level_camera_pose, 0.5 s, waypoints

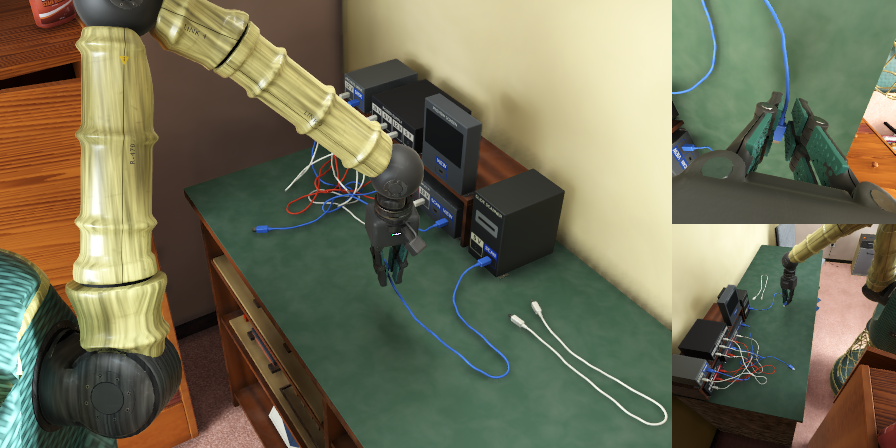R 66 907 1012, -4 99 12, -97 -1 -23, 14. Base. Camera 1862, -2 62 78, 100 3 0
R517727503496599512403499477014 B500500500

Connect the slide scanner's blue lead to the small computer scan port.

R519731533504599512407499537007
